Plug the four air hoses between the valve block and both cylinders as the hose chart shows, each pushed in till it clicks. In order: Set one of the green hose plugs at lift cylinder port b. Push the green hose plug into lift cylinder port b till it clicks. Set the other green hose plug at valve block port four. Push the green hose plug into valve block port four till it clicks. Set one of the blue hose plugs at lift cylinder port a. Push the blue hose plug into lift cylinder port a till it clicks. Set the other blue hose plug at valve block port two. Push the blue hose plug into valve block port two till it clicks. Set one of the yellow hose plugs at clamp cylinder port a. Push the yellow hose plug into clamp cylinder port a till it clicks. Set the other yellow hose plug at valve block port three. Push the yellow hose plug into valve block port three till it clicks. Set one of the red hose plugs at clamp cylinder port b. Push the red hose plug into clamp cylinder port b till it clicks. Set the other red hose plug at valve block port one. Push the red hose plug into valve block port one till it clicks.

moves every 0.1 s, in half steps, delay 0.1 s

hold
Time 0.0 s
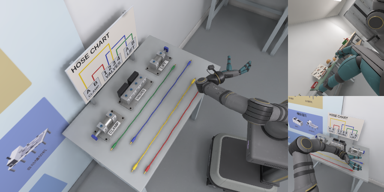C559 R605723426549485586586490450081t513490603i520589604m505590605e596695344

hold
Ri501500500
Rm501500500
Ri502500500m502500500
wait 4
Ri500499500
R501496502t500506501i500491501m500494500
R501494502t500511501i500486501m500488500
Rt500512501i500486501m500488500
Rt500512500i500488500m500488500
Rt500511500i500489500m500488500
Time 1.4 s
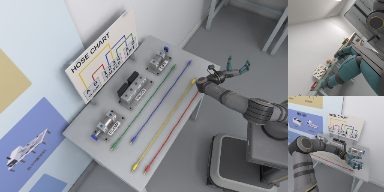C559 R605722427549485586586490450066t513499605i520576606m505580605e596695344

Rt500512500i500490500m500488500
Rt500512500i500489500m500488500
Rt500511500i500494500m500490500
Rt500503500i500496500m500495500
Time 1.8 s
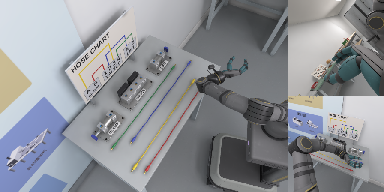C559 R605722427549485586586490450039t513513605i520563606m505565605e596695344

Rt500503500m500497500
Rt500502499i500497499m500498499
R498494501t500501500i500499500m500499500
R498482501t500505499i500497499m500497499e500482500
R498462501t501512498i499494499m500494499e500464500
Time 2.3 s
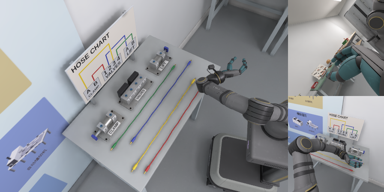C559 R605722427549485586586490450027t513519604i520558605m505559605e596695344

R501446502t500501500i500501500m500500501e502448499
R501438502m500502501e503442500
R501438502e503442500
R500448500e500448500
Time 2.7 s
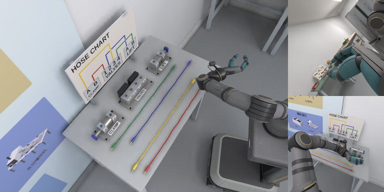C559 R605715427549485586586490450021t513523604i520557605m505557605e596688344

R498466501e496462501
hold
hold
hold
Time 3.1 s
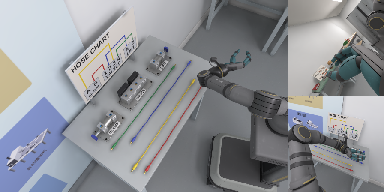C559 R605708426549485586586490450025t513521604i520558605m505559606e596681344

hold
B502501499
B508505494
B517512485
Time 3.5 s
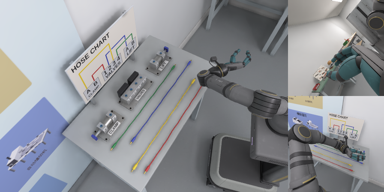C559 R604708427549485586586490449025t513521604i520558605m505559606e596681344

B528519476
B537525469
B545530463
B551533458
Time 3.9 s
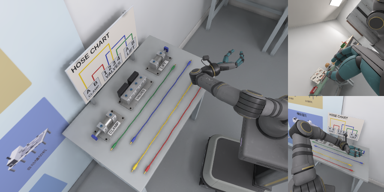C559 R595708426555485582582490443025t513521604i520558605m505559606e583681344

B555535455
B556536454
B555535454
R502500501 B551533457
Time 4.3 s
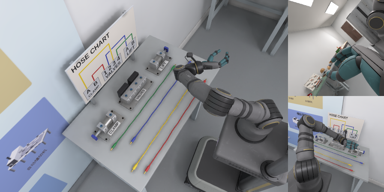C559 R579708427566485574574490433025t513521604i520558605m505559606e557681347

B546530462
B539525468
B530519475
B519513483
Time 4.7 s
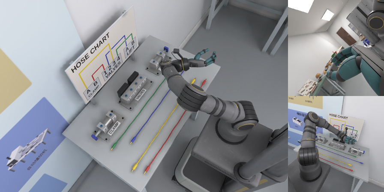C559 R565708430574485566565490425025t513521604i520558605m505559606e531681354

B508506492
hold
hold
hold
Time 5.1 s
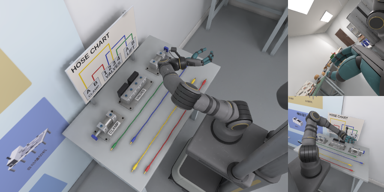C559 R565708430575485565564490424025t513521604i520558605m505559606e529681354

hold
E506500
E525500
E547500
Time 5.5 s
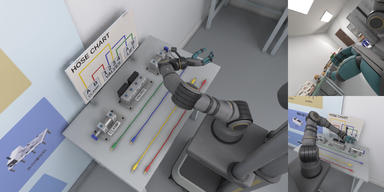C559 R564708430575485565564490424025t513521604i520558605m505559606e529681354

E557501
E546501
hold
hold
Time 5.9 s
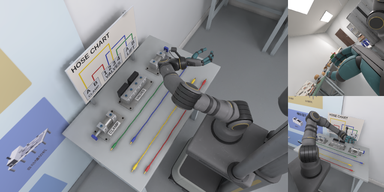C559 R564708430575485565564490424025t513521604i520558605m505559606e529681354

hold
hold
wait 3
R501500504
R501502510504496501500
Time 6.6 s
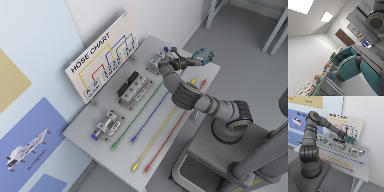C559 R564708430575485565564490424025t513521604i520558605m505559606e529681354

R501504518511490503500e501500507
R503506528518484504500e503498511
R504510541527478507500e504496518
R504514552534470512500e504498521
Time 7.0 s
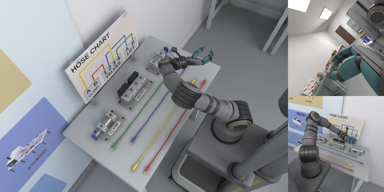C559 R565708433571482568569496427025t513521604i520558605m505559606e529681355

R504520564541464516500e505498526
R502524574548458523500e507498530
R503530581555456530500e510496535
R502538588558452539500e512494538
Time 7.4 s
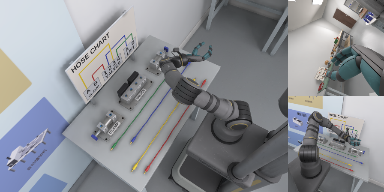C559 R565711443559471575581519444025t513520604i520559605m505559606e530680359

R499546593562450549500e515494541
R495554598564450560500e518494544
R492564598564450571500e522492545
R489572597563452584500e525490546
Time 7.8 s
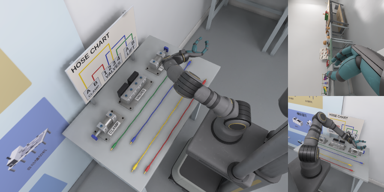C559 R564720460547457577578560485025t513520604i520559605m505559606e532680368

R485580596557456595500e528490546
R478588592553462605500e531490548
R469594586546470615500e533490548
R464596577538478625500e538488547
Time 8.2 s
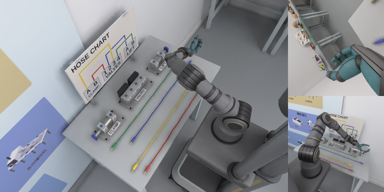C559 R561732474552459575541589520025t513520604i520559605m505559606e535679374

R457598567530484630500e539488546
R449596556519492633500e542488543
R442594543507500633500e543490541
R436586529497508632500e543490539
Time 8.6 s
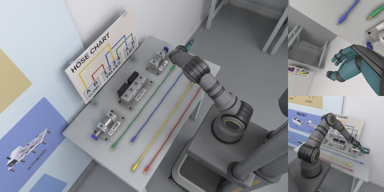C559 R553751485566496575464586536026t513520604i520559605m505559606e543678384

R433576515487514627500e545490537
R432564502478520623500e545490534
R434554492469524614500
R437540484464526606500
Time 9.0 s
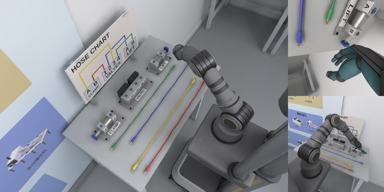C559 R544763486561541568423553536026t513520604i520559605m505559606e548677388

R441528477459528596500e541492524
R447518471457528584500e538494522
R454510467454528573500e534496517
R462504467454526562500e532496516
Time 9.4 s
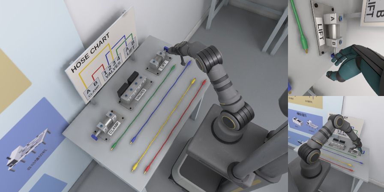C559 R532769481534584543411515543026t513520604i520559605m505559606e556676393

R471498467457524553500e530496513
R478494471461520543500e525496512
R480494474466518536500e521496510
R486492480473514527500e517498509
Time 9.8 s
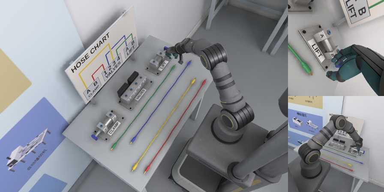C559 R528769476516596521414503551026t513520604i520559605m505559606e559675395

R490494484480510520500e514498506
R494496491487506513500e508500503
R499498496e504500501
Re501500501
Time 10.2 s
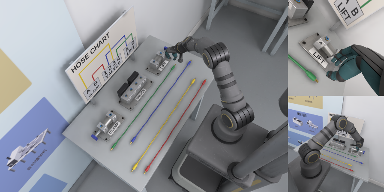C559 R526769473506599509417500556026t513520604i520559605m505559606e561675396

hold
hold
R500502500
R504516496
R509532492499502499500
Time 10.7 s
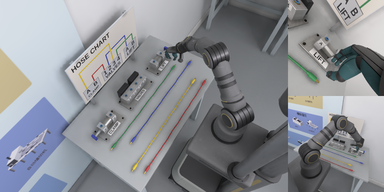C559 R526769473505599509417500556026t513520604i520559605m505559606e562675396

R514552489
R517562489
R517568489
R514566489500502500500
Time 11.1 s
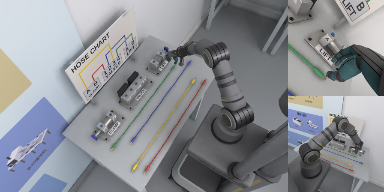C559 R528777471506599508418500557026t513520604i520559605m505559606e563677398

R511558492e522526526
R506546494e518524521
R503530497e514516514
R501514499
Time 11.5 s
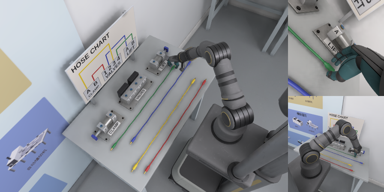C559 R530786470506599508418500558026t513520604i520559605m505559606e566681402

hold
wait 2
R500500500
R500504500
R500508500
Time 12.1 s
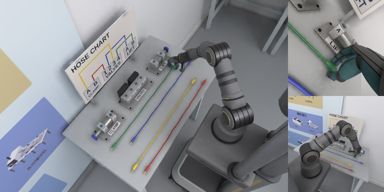C559 R530787470506599508418500558026t513520604i520559605m505559606e567682403

R500512500
R500514500
R500500500
hold
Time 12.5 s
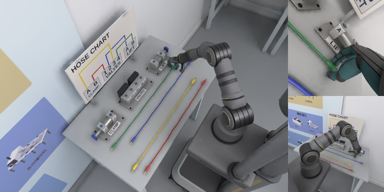C559 R530788470506599508418500558025t513520604i520558605m505559606e567683404

hold
hold
hold
Ri501501501
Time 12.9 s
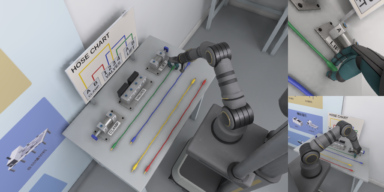C559 R530788470506599508418500558026t513520604i520558605m505559606e567683404

hold
R500506500
R500508500t500505500i500495500m500494500
Ri500494500
Ri500493499
R501510499t500504500i500492499m500494499
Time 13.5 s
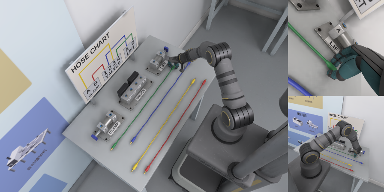C559 R530788470505599509418499558018t513524604i520556606m505554606e567683404

Rt500503500i500492499m500494499
Rt500504500m500495500
Rt500499500i499494500m500501500
Ri499496500m500501500
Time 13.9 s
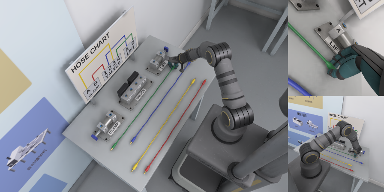C559 R530788470505600509418499558012t513526605i521550606m505550606e567683404

Rt500508498i499496499m500496498
Rt502517495i498493497m500491497
Rt502523491i498489495m499489495
Rt502521492
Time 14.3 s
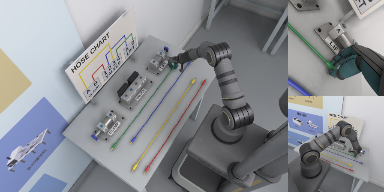C559 R530788470505600508418499558009t513527604i520549606m506549605e567683404

Rt502521492m499489495
Ri498489496
hold
hold
R500486503493500504500
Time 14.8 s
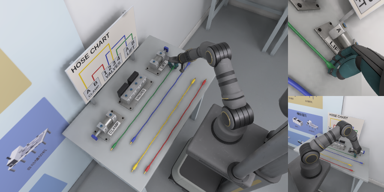C559 R530788470505599509418500558008t513528604i520549605m505549605e567683404

R500464506484502510500
R497442511476504518500
R496430516470506524500
R493432518464508527500
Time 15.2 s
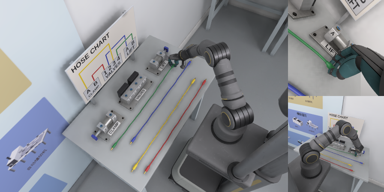C559 R529782471499600500419499559008t513528604i521548605m505548605e566682403

R491440523462510529500
R488448523460512531500
R488454525462514532500
R490458524464516532500
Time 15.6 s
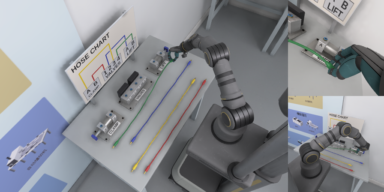C559 R527773473483596479423500563008t513528604i521548605m505548605e566684404

R491462525466516534500
R490466524469520536500
R491470525471522536500
R491474523473524538500
